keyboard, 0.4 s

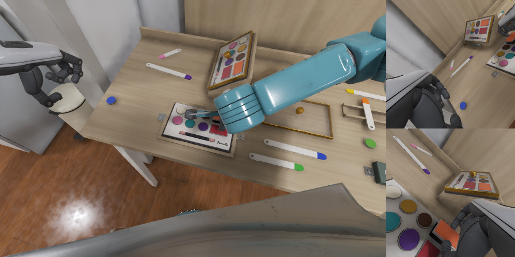R 91 448 281, -1 100 0, 28 0 96, 15, tips 17 26 107, 17 66 108, 6 45 63. L -267 302 259, 0 100 0, -40 0 -92, 21, tips 17 -22 106, 17 -72 108, 6 -43 74. Base. Camera 465, 0 88 48, 100 0 0

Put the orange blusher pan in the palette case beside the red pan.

R> f6 x15
